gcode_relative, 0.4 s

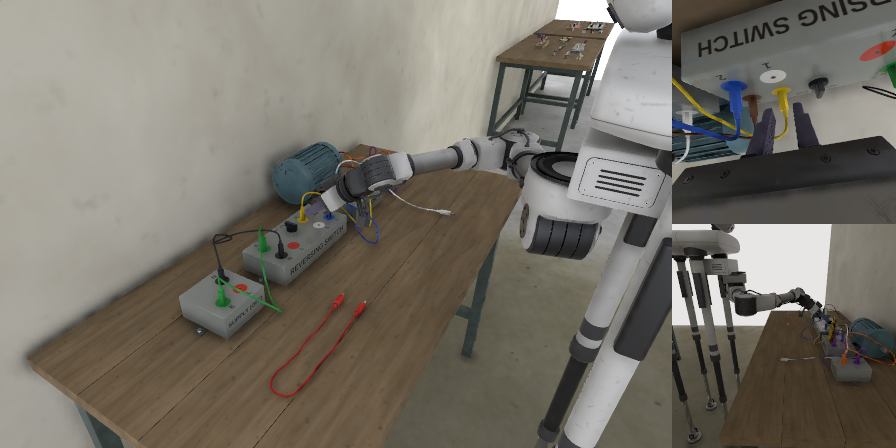R 782 -63 101, 77 -2 -63, 2 100 0, 24. Base. Camera 229 742 646, 44 -73 -52, -85 -52 0

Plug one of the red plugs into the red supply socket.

G91 G1 X-41.2 Y24.6 Z19.1 A0.2 B0.8 C-14.2 S24.2
